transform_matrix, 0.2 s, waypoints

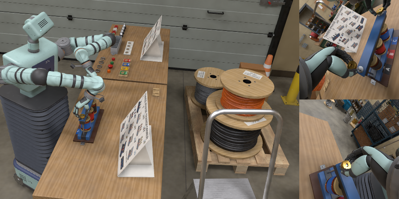R 534 -147 1001, 0 0 -100, -56 -83 0, 23, tips 13 20 104, 20 56 105, 5 56 104. L 421 96 1034, 0 0 -100, -100 9 0, 24, tips 13 -21 104, 20 -57 105, 5 -57 105. Base. Camera 1469 -1170 2085, -37 73 -58, 87 49 6
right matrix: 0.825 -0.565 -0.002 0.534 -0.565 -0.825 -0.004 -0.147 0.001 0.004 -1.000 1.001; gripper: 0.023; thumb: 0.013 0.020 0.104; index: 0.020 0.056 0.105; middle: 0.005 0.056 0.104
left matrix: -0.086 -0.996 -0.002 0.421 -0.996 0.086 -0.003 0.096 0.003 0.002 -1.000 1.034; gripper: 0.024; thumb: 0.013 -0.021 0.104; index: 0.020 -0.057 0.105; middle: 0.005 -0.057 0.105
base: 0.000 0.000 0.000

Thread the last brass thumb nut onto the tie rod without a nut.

right matrix: 0.825 -0.565 -0.002 0.534 -0.565 -0.825 -0.004 -0.148 0.000 0.004 -1.000 1.000; gripper: 0.009; thumb: 0.015 0.031 0.102; index: 0.020 0.051 0.104; middle: 0.005 0.053 0.103
left matrix: -0.087 -0.996 -0.002 0.420 -0.996 0.087 -0.003 0.095 0.003 0.002 -1.000 1.021; gripper: 0.009; thumb: 0.014 -0.029 0.103; index: 0.019 -0.052 0.104; middle: 0.005 -0.053 0.104
